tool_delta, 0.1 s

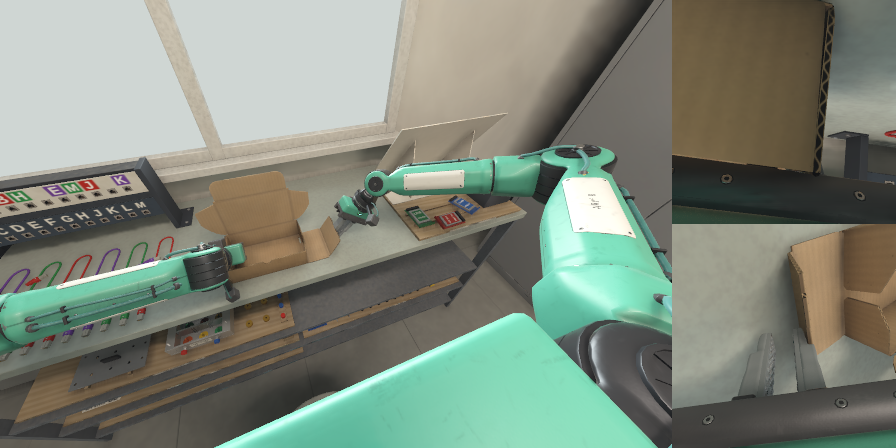R 1 522 485, -57 81 -12, -77 -58 -25, 17. L -311 519 406, -24 65 72, -95 0 -32, 9. Base. Head -20 45. Camera 1355, 0 71 71, 100 0 0

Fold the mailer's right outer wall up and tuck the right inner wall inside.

R497509493476493503529 L507498505501500500495 B500500500
